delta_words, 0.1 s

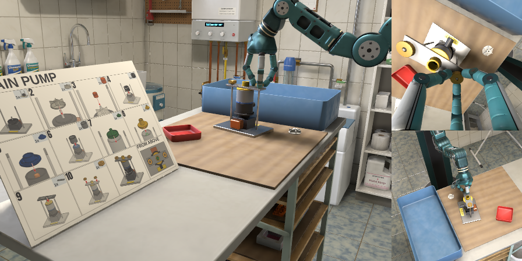R 210 194 1196, 0 100 0, 78 0 -62, 24, tips 0 -20 152, 18 10 153, -18 11 153. Base. Camera 371, 1 29 96, 100 -2 0

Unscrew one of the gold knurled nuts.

R right 1 near 1 tipnear 1 cw 19 open 2t500498499i501501499m499501500 B500500500
